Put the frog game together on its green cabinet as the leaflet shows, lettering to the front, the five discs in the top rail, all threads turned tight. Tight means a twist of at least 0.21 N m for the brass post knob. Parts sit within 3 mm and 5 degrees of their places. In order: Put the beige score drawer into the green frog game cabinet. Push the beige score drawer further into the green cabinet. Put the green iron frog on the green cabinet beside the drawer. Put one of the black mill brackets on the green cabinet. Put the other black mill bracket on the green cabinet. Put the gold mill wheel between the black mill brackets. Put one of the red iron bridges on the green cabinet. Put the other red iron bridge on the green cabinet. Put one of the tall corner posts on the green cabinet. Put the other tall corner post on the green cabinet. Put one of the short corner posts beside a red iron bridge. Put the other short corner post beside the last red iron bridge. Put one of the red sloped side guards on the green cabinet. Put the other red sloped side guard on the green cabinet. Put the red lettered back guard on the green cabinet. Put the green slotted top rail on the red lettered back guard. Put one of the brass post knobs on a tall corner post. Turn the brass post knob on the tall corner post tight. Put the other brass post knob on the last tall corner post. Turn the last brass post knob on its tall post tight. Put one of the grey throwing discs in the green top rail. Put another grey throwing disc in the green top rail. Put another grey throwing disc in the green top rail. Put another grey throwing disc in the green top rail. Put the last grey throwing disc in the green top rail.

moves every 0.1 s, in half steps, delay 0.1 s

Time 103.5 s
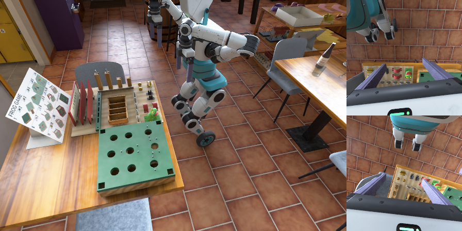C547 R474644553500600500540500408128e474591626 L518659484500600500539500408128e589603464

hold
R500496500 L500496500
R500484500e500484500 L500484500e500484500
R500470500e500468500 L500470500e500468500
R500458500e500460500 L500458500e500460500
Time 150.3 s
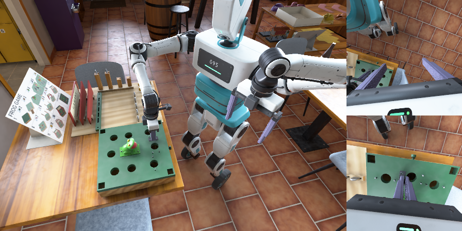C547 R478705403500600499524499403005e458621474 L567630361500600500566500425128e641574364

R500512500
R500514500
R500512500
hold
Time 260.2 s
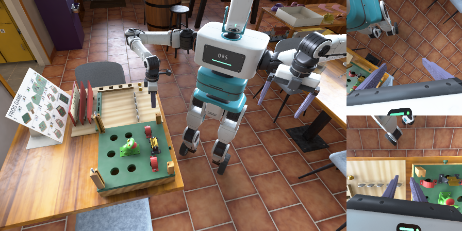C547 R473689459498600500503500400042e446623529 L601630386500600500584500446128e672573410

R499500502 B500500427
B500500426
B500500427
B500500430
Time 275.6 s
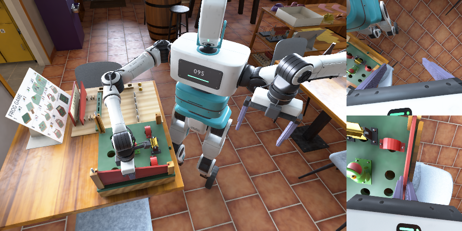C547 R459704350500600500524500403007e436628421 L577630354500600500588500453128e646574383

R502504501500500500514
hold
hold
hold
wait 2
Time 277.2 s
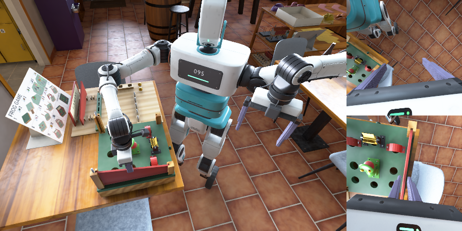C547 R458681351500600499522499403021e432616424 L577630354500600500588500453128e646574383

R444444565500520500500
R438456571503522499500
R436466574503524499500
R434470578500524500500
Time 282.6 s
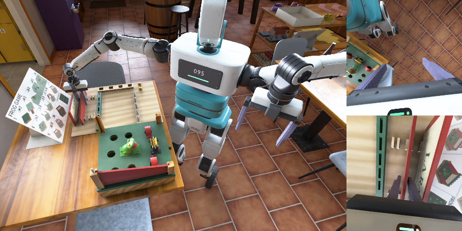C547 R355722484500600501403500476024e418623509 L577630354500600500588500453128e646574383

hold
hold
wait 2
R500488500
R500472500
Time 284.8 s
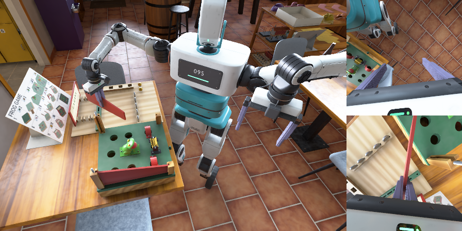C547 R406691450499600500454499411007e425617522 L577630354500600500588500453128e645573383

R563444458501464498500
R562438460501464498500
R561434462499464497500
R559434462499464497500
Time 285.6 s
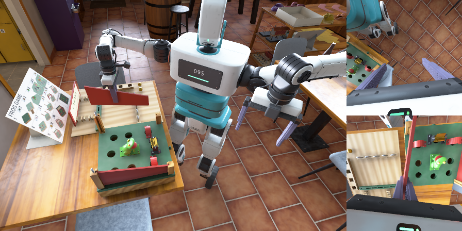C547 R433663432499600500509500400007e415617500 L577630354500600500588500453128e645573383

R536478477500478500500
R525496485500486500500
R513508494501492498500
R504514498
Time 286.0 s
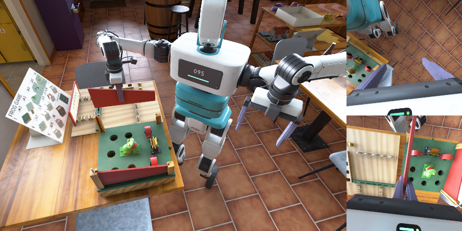C547 R440660428499600500523500403007e413616493 L577630354500600500588500453128e646574383

R500512500498500499500
R500506500
hold
hold
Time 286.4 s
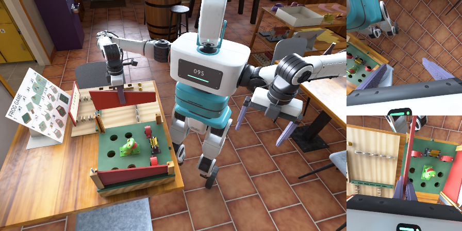C547 R441662427500600500524500403007e413616494 L577630354500600500588500453128e646574383

hold
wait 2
R498508499
R498516499501500503500
R499524502
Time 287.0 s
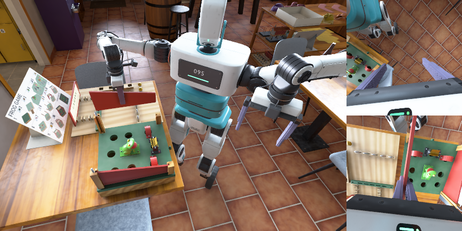C547 R440664427499600500524500403007e413617494 L577630354500600500588500453128e646574383

R500530500
R500530500
R500528500
R500522500
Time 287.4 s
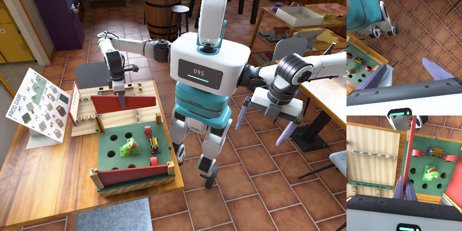C547 R440671427499600500524501403007e413618496 L577630354500600500588500453128e646574383

R500520500
R499532502
R500546500
R500550500
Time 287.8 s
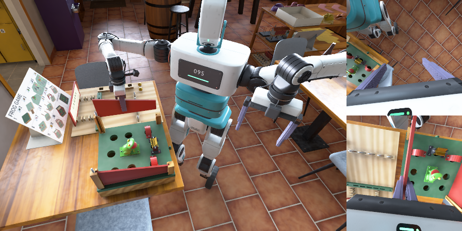C547 R440678427499600500524501403007e414620497 L577630354500600500588500453128e646574383

R500546500
R500536500
R500528500
R500528500
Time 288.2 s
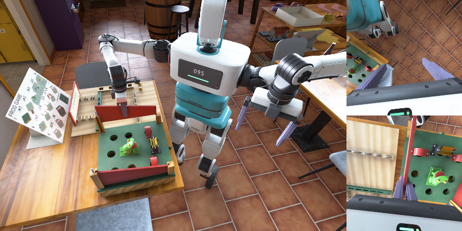C547 R440687427499600500524501403007e414621497 L577630354500600500588500453128e646574383

R500534500
R500546500
R502554501
R502548501
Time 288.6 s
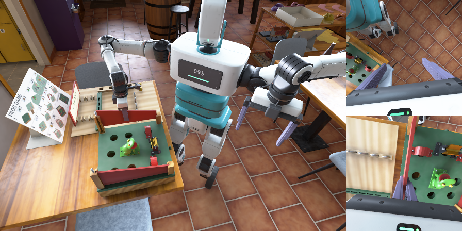C547 R440697427499600500524501403007e414623497 L577630354500600500588500453128e646574383

R500538500
R500526500
R500518500
R500510500
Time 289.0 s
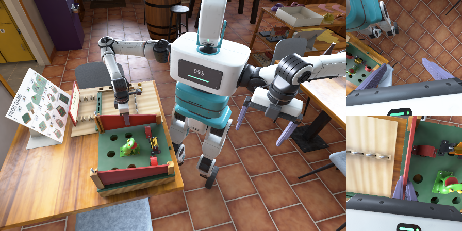C547 R440704428499600500524500403007e414625497 L577630354500600500588500453128e646574383

hold
hold
R500502500500500500514
hold
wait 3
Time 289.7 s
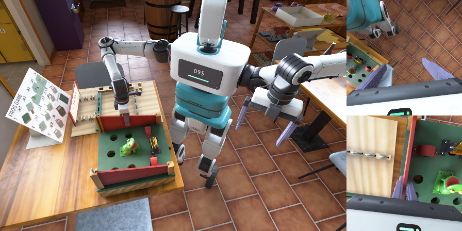C547 R440704428499600500524500403022e414625497 L577630354500600500588500453128e646574383

hold
hold
hold
R500486500
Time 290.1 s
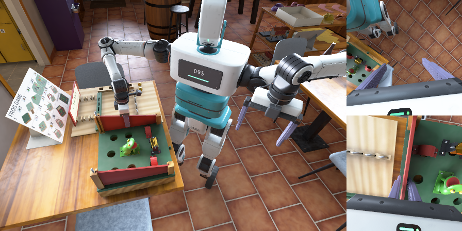C547 R440704428499600500524500403021e414625497 L577630354500600500588500453128e646574383

R500470500
R500448500
R500428500
R496418502500502500500
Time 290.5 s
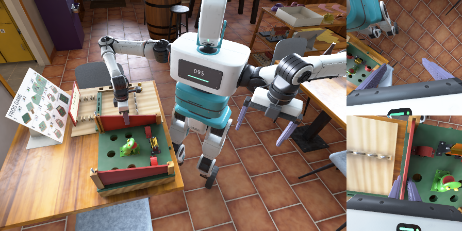C547 R440696427499600500524500403021e414623498 L577630354500600500588500453128e646574383

R493420505502506501500
R476428514502516501500
R456438523500528500500
R445450531501534498500
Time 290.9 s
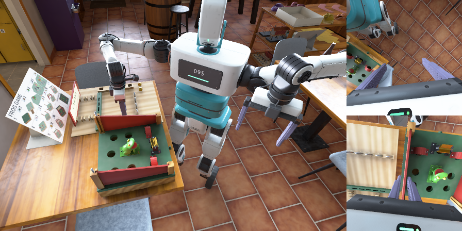C547 R436678430498600500515500401021e415620502 L577630354500600500588500453128e646574383

R440462532501536498500
R434476534500536500500
R428484537499536502503
R423490541500536500500
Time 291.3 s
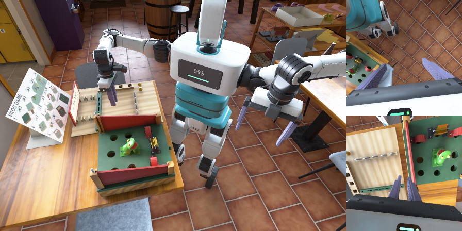C547 R422671437500600500487500401021e419618512 L577630354500600500588500453128e646574383

R418494542500536500500
R415498543502534501500e513502529
R412502544502534501500e510504522
R409504545501536503500e509502517
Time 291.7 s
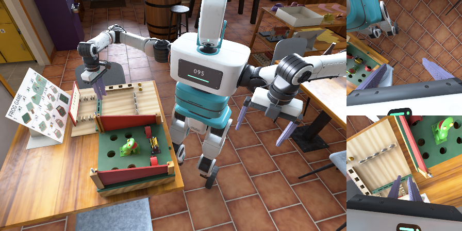C547 R404670447500600500461500408024e423618518 L577630354500600500588500453128e646574383

R408506546499536502500e505502512
R408510546499536502500
R409512545501536503500
R412514544502534501500
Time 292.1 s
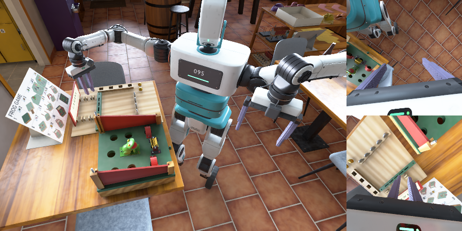C547 R384671458500600499437500423024e424618519 L577630354500600500588500453128e646574383

R413516542502534501500
R414522540501536503500
R419526536501536503500
R426534536501534503500
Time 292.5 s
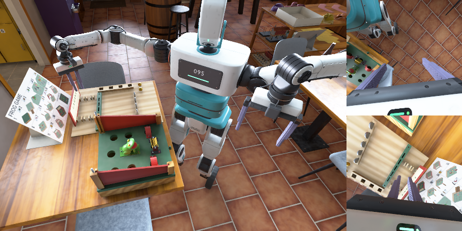C547 R365676467501600500418501443024e421618514 L577630354500600500588500453128e646574383

R430542533501534503500
R435546529501534503500
R442550524501532503500
R457550519501524503500
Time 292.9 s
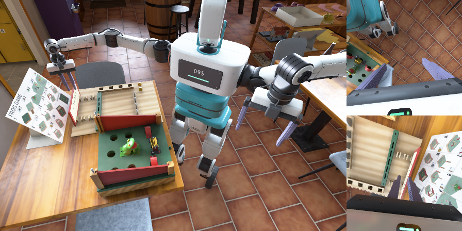C547 R350685475501600500406501467024e417620506 L577630354500600500588500453128e646574383

R471544511501516503500
R485534503
R496526500
hold
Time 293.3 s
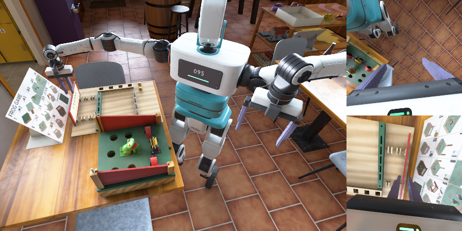C547 R345694478500600500403500476024e415622502 L577630354500600500588500453128e646574383

hold
hold
hold
hold
R500514500
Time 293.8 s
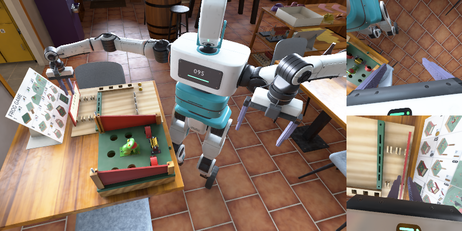C547 R345694478500600500403500476024e415622503 L577630354500600500588500453128e646574383

R499530497
R499546497
R500556500
R499562502
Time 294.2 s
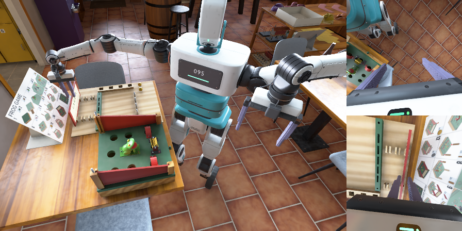C547 R344702477500600501403500476024e415624501 L577630354500600500588500453128e646574383

R500562500
R500554500
R500546500
R499532502
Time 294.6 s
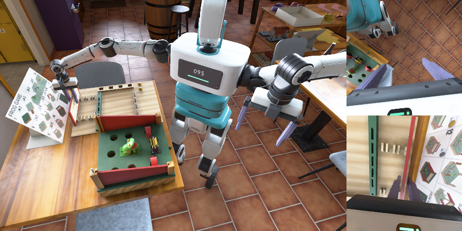C547 R344715477500600500403500476024e414628497 L577630354500600500588500453128e646574383

R500522500
R500510500
hold
hold
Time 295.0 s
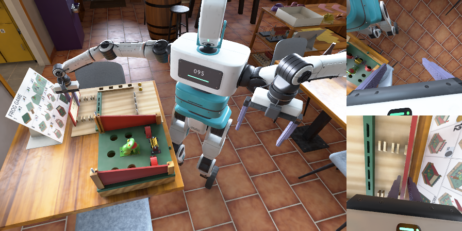C547 R345719477500600500403500476024e414629496 L577630354500600500588500453128e646574383

R500500500498500499475
hold
hold
hold
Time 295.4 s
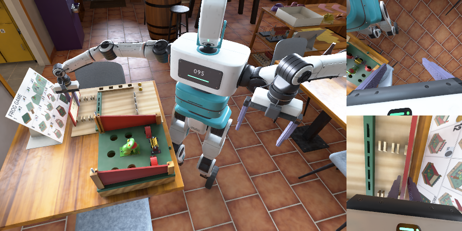C547 R344719477500600500403500476024e414630496 L577630354500600500588500453128e646574383

hold
hold
hold
hold
R500486500
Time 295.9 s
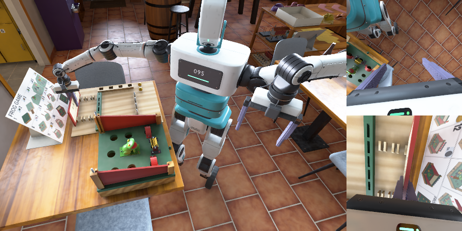C547 R345719477500600500403500476008e414630496 L577630354500600500588500453128e646574383

R500470500
R501454498
R505442491
R519434474
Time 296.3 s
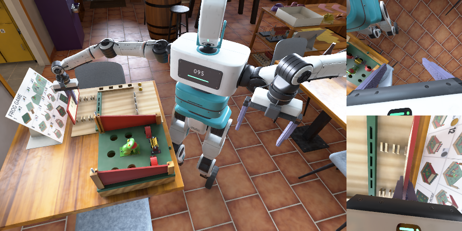C547 R345712477500600500403500476008e415626500 L577630354500600500588500453128e646574383

R534428453
R545432438
R551442428
R553450424
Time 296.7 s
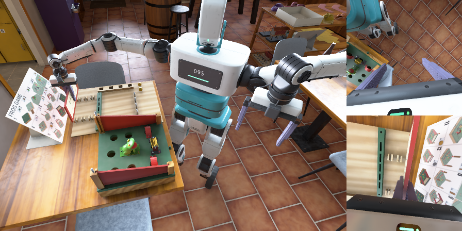C547 R353697466499600500403499476008e417621506 L577630354500600500588500453128e645574383

R554452423
R555452421
R555452421
R554452423e491492472 Le500500500
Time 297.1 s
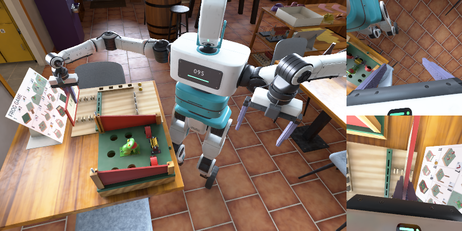C547 R365686448499600500403499476008e416621503 L577630354500600500588500453128e645574383

R554454423500498500500
R554452423
R557454422501498498500
R555452421499498497500
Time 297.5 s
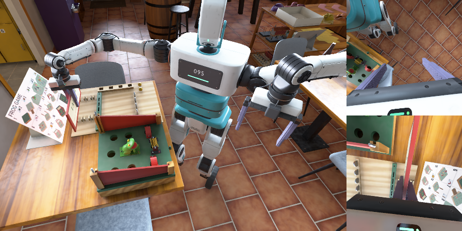C547 R377676431499600500403499475008e413619494 L577630354500600500588500453128e645574383

R552454422
R554454423498498499500
R555456421500498500500
R556456419500498500500e500480433
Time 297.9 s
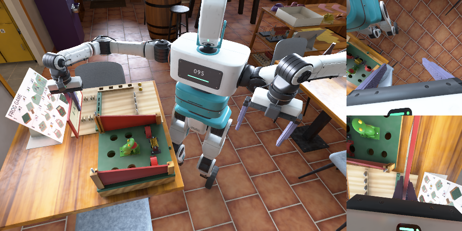C547 R389665413500600500403500474008e411617480 L577630354500600500588500453128e645574383

R558460420
R559464421
R559470421e512476431
R560480424500502500500e516474433
